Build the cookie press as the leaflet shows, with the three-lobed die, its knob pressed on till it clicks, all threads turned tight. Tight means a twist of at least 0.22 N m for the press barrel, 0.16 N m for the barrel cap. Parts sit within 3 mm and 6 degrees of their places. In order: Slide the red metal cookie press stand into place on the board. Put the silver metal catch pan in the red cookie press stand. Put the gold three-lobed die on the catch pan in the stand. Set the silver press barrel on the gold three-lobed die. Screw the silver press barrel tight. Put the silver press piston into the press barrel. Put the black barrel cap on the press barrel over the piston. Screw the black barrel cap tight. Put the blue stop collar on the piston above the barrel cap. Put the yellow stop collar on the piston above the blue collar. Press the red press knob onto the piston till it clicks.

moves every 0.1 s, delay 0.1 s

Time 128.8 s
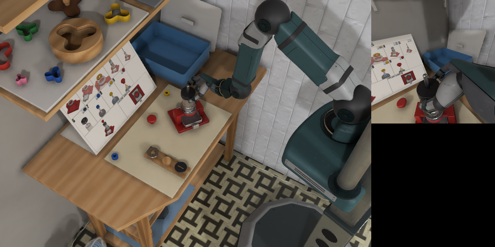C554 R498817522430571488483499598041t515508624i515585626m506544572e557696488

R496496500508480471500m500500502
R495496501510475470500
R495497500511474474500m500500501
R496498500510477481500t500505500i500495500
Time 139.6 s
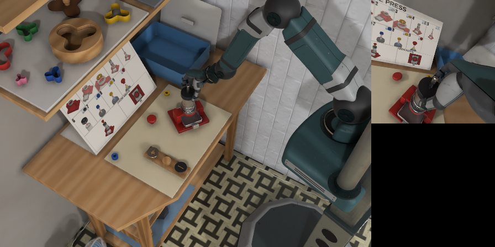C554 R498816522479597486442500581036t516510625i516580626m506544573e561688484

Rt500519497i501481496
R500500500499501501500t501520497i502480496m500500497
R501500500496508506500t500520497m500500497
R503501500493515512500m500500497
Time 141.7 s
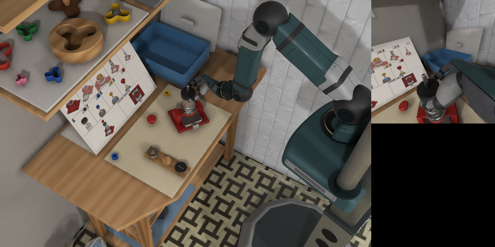C554 R499817521421561491489500599035t515512624i515578625m506545563e556700490

R500499501500500500500t499500500i500500501
Rt500498500i500502500
Rt500496500i500504500
Rt501495500i501507499m500499503
Ri500506500m500499506
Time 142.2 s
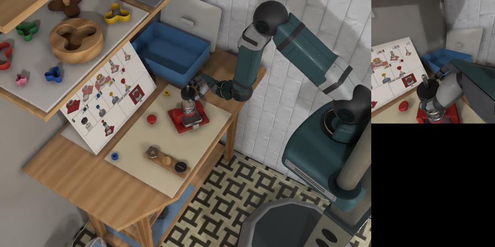C554 R499816522421561492489500599041t514508624i515582625m506545564e556700490

Rt501499500
Rt500501500m500500506
Rt500502500m500500505
Rm500500504
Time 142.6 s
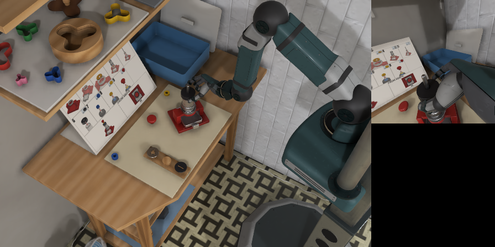C554 R499816522421561492489500599043t515507624i515586626m506544571e556700490

Rm500500503
hold
hold
R498499501502494487500t500503500i500498500
R496497501505487474500t500508500i500493500m500500498
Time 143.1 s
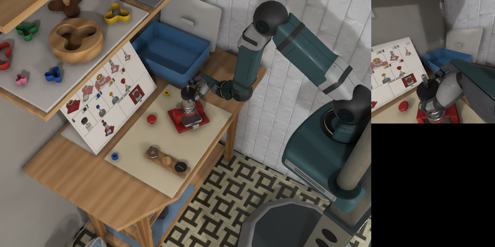C554 R498817522430571489483499599041t515508624i515585626m506544574e557698489

R495495500508480468500t500501500i500499500m499500500
R495495501511474467500t500499500i500502500
R495496501512473471500m500500501
R496498500511475478500t500504500i500496500
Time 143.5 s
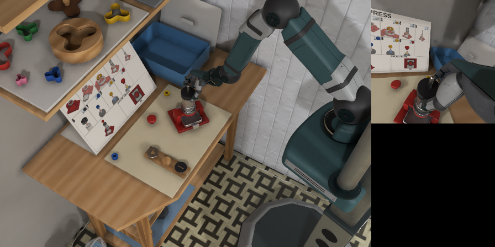C554 R498816522473595484448499585041t515508624i515585626m506544574e561688485

R497499499507485488500i500496500
R499500499502495496500t500505500i500496500
Rt500499500i500495500
hold
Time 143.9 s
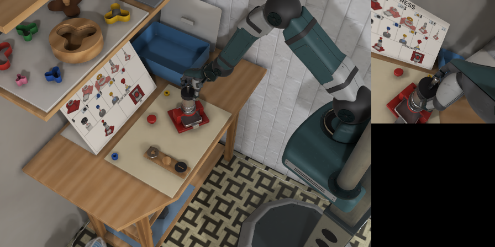C554 R498816522481597486441500580036t515510624i515580626m506544574e561688484

Rt500501500i500499500
R500500500t500510499i500494499m500500499
Rt500518498i501487498m500500497
R501500500500501501500t501522497i502481496
R501500501497508506500i502482497m500500497
R502500501493515511500t501522497i502480496m500500497
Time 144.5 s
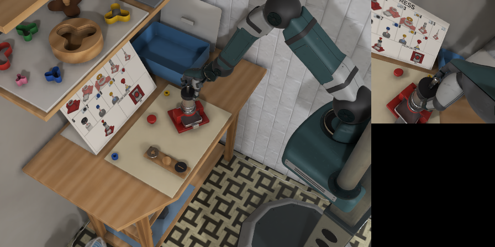C554 R498816522477596485445500583033t514512624i515578625m506544571e561688484

R504501501491520517500t502522497m500500497
R504502501491522521500t503522497m500500497
R505502500492520524500m500500497
R505503500493518525500
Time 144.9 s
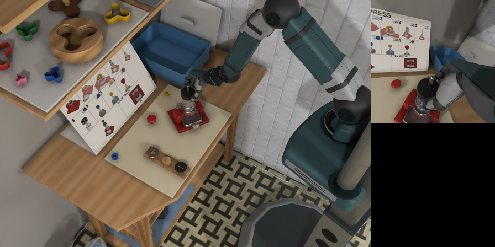C554 R498816522445582485472499596033t514513624i514578625m506544567e560691486

R504503500494515525500m500500497
R503503500496511522500
R502502500498506514500
Rm500501498
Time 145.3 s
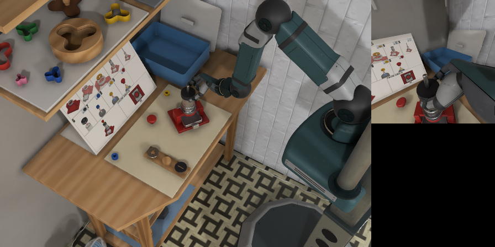C554 R499817521422562491489500599033t514513624i514578625m506544565e556700490

hold
R499500501
Rt503517498i502485498
Rt501506500i501495500
Rt500499500i500501500m500500501
Rt500497500i500503500
Rt500495500i500505500
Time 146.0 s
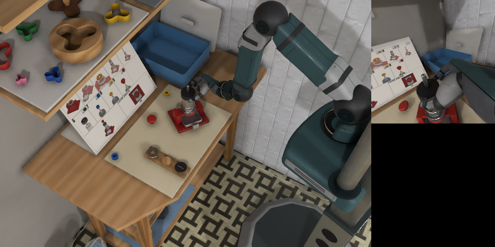C554 R499817522421560492489500599037t514510624i514580625m506545564e556700490

Rt501495500i500507500m500499505
Rm500500506
Rt501500500i501503500m500500506
Rm500500506
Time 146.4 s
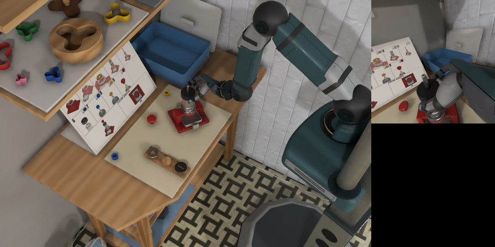C554 R499817522421560492489500599044t515506624i514586625m506544569e556700490

hold
Rt500501500
hold
Rm500500501
R500499500501499498500
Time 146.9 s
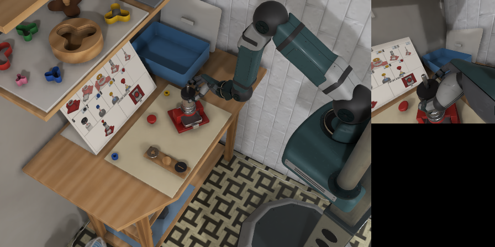C554 R499817522421561492489500599043t515507624i515586625m506544574e556700490

R498498501503494487500t500506500i500494500m500499500
R496497501505487475500t500501500i500499500
R495496501508480468500
R495495501510475467500m500500501
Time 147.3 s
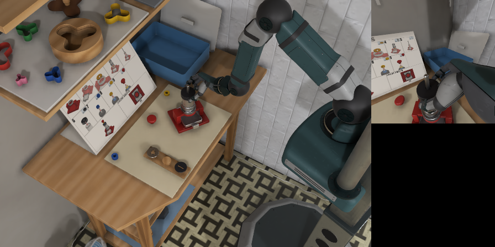C554 R498817522440579486476499597039t515509624i515583625m506543574e560692487

R495496500511473472500
R496498500511475478500t500504500i500495500
R498499500507485488500t500505500
R499500499502495496500i500495500
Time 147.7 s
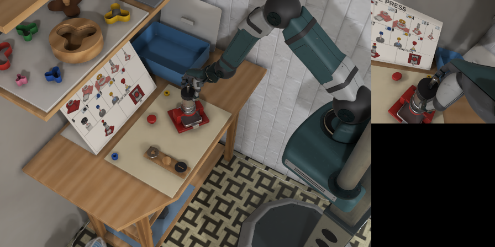C554 R498816522479597486442500582038t515510624i515583625m506543575e561688484

Rt500499500i500495500
R500500500i500495500
Rt500503500i500497500
Rt501512499i501490499m500500497
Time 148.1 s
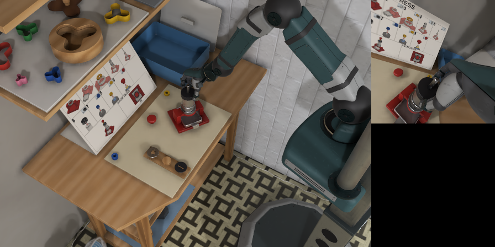C554 R498816522481597486441500580036t515510624i515578626m506543575e561688484

Rt501520498i502482497
R500500500500501501500t501521497i502479496m500500497
R501500500497508506500t501522497i502477495m500500497
R503501501493515511500t502523497m500500497
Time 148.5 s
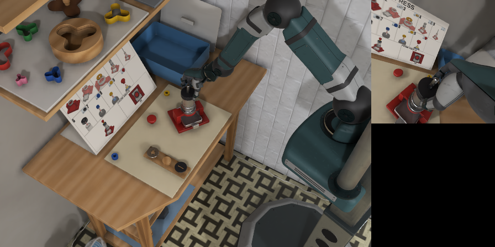C554 R498816522476596485445499583033t514512624i516577625m506543571e561688484

R504501501491520516500m500500497
R505502500491522521500m500500497
R505503500492521524500
R505503500493518525500m500500497
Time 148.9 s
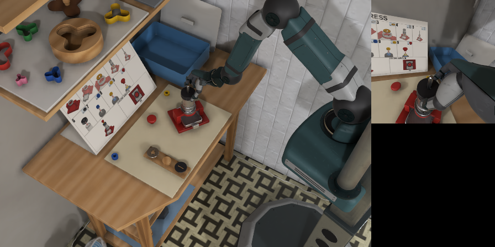C554 R498816522445582485472499596033t514512624i515577625m506543567e560691486

R504503499494515525500
R503503500496511522500m500500497
R502502500498506514500
hold
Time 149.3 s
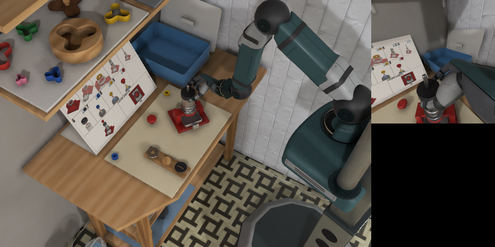C554 R499817521421561491489500599033t513512624i515577625m506543564e556700490

Rt504522496m500501499
hold
Rt503517498i501483497
Rt501505500i500494500
Rt500499500i500501500m500499501
Rt500496500i501503500
Rt500495500i501504500
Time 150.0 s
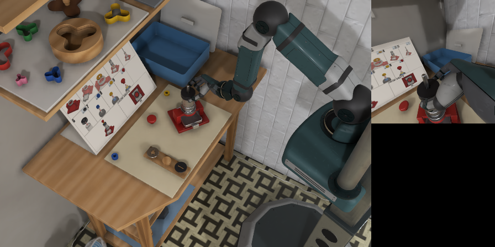C554 R499817521421560491489500599037t513510624i515581626m506543564e556700490

Rt501494500i500507500m500500505
Rt502497500i500505500m500500506
Rt502500500m500500506
Rm500500506
